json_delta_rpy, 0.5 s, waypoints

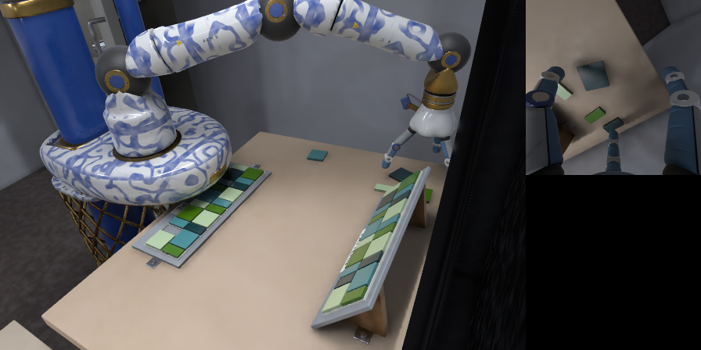R 617 291 40, -5 2 -100, 92 39 -4, 142, tips 0 -82 146, 71 41 147, -71 41 147. Base. Camera 732 -472 523, -50 67 -55, 84 53 -12

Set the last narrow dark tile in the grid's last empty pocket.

{"arm": {"position": {"x": 2.9, "y": -2.8, "z": -7.6}, "thumb": {"thumb_x": 0.0, "thumb_y": -0.1, "thumb_z": 0.0}, "index": {"index_x": -0.1, "index_y": 0.0, "index_z": 0.1}, "middle": {"middle_x": 0.1, "middle_y": 0.0, "middle_z": 0.1}}, "base": {"forward": -0.1, "left": 0.0, "turn_left": 0.0}}
